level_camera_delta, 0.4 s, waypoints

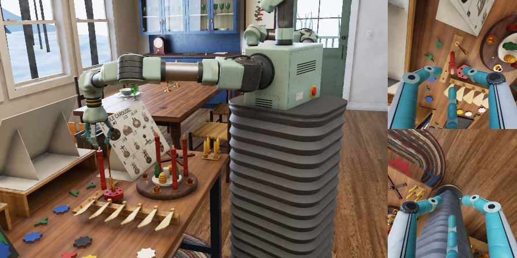R 293 316 1814, 0 100 0, 96 0 -29, 44, tips 0 -30 146, 26 15 147, -26 15 147. L -392 455 1311, -1 100 1, 86 0 52, 47, tips 0 32 147, 27 -16 146, -28 -16 146. Base. Camera 672, -1 30 95, 100 3 0

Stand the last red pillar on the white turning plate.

R500500500500500500501t500499500i500500499m500500500 L501531503500501500490t500493500i497502500m504502500 B500499500
